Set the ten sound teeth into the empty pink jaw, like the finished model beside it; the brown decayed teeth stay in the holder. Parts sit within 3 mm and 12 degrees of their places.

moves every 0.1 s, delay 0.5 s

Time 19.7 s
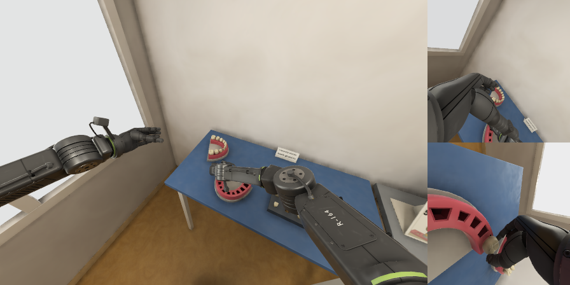C542 R508668375546568558411533532022t513515605i513560606m505538552r491535547l482535543e552587300 L454579344591526532539471413081t513510603i518411604m503411605r489410602l476412586e373564253

R504482498500501500500r500500502l500500503
R513477497500504501500
R524478495500508503500r500500502
R536484493501514504500
R545489492501518506500e537494497
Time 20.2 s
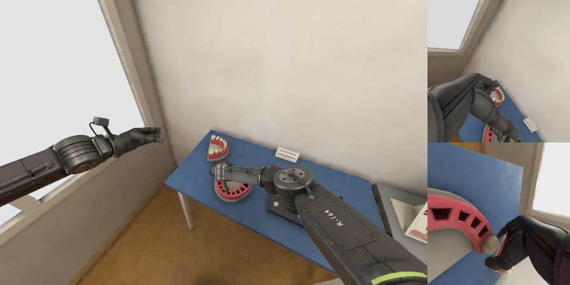C542 R508668375546568558411533532030t513510605i513568606m505536560r491534552l482533547e552587300 L454579344591526532539471413081t513510603i518411604m503411605r489410602l476412586e373564253

R552495491502522506500e537498493
R555497491502523506500e537500490
R557499491502524506500e535503488
R557499490502524506500e534503487
R557499490503524506500e532503486
